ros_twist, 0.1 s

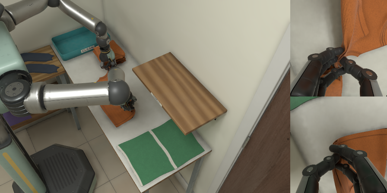R 552 -170 862, 31 0 -95, -94 11 -31, 0, tips 0 -6 143, 23 -9 140, 0 11 149, -23 -4 144. L 592 153 858, 8 0 -100, -99 10 -8, 1, tips 0 11 144, 23 1 145, 0 -8 149, -23 13 140. Base. Camera 120 -1015 2130, 33 53 -78, 85 -52 1

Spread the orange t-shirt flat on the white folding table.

right_twist: {linear: {x: 0.053, y: 0.002, z: -0.041}, angular: {x: -0.01, y: -0.06, z: 0.05}}
right_gripper: {position: 0.000}
right_thumb: {thumb_x: 0.000, thumb_y: 0.000, thumb_z: 0.000}
right_index: {index_x: 0.000, index_y: 0.000, index_z: 0.000}
right_middle: {middle_x: 0.000, middle_y: 0.000, middle_z: 0.000}
right_ring: {ring_x: 0.000, ring_y: 0.000, ring_z: 0.000}
left_twist: {linear: {x: 0.040, y: -0.006, z: -0.045}, angular: {x: 0.00, y: 0.00, z: 0.00}}
left_gripper: {position: 0.000}
left_thumb: {thumb_x: 0.000, thumb_y: 0.000, thumb_z: 0.000}
left_index: {index_x: 0.000, index_y: 0.000, index_z: 0.000}
left_middle: {middle_x: 0.000, middle_y: 0.000, middle_z: 0.000}
left_ring: {ring_x: 0.000, ring_y: 0.000, ring_z: 0.000}
cmd_vel: {linear: {x: 0.000, y: 0.000}, angular: {z: 0.00}}
